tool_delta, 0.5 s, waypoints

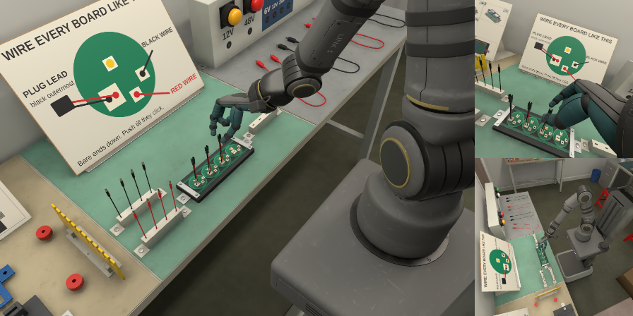R -60 531 562, -40 87 -29, -69 -7 72, 8, tips 13 25 104, 13 55 106, 6 36 60. Base. Camera 635, -3 73 68, 100 4 0

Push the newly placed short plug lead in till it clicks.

R503497492500500500498t500501500i500498500m499500502 B500500500
